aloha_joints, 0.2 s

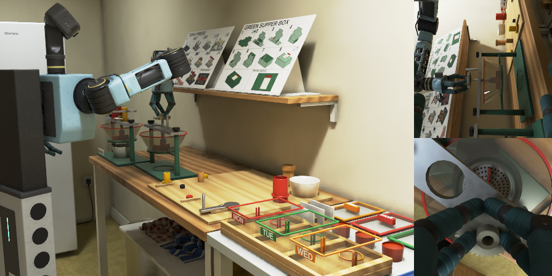R joints 115 28 -101 89 -67 92 -49, 479 -88 251, -1 1 -100, 31 -95 -1, 0, tips 18 -6 130, 19 8 131, -19 23 131, -19 -14 131. L joints 72 129 -129 130 -13 76 39, 164 236 155, 21 -98 3, 3 -3 -100, 112, tips 19 66 131, 19 -66 131, -19 -66 131, -19 66 131. Torso joints 718. Base. Camera -824 -1454 448, 75 65 -16, 65 -76 -1
[1.253, 2.255, -2.246, 2.273, -0.226, 1.329, 0.688, 1.00, 0.019, 0.066, 0.131, 0.019, -0.066, 0.131, -0.019, -0.066, 0.131, -0.019, 0.066, 0.131, 2.012, 0.485, -1.756, 1.557, -1.176, 1.602, -0.847, 0.00, 0.018, -0.006, 0.130, 0.019, 0.008, 0.131, -0.019, 0.023, 0.131, -0.019, -0.014, 0.131, 0.718, 0.000, 0.000, 0.000]

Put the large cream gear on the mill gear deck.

[1.252, 2.256, -2.245, 2.273, -0.227, 1.328, 0.689, 1.00, 0.019, 0.066, 0.131, 0.019, -0.066, 0.131, -0.019, -0.066, 0.131, -0.019, 0.066, 0.131, 2.009, 0.484, -1.755, 1.556, -1.177, 1.602, -0.856, 0.00, 0.018, -0.004, 0.130, 0.019, 0.004, 0.129, -0.019, 0.018, 0.130, -0.019, -0.009, 0.129, 0.718, 0.000, 0.000, 0.000]
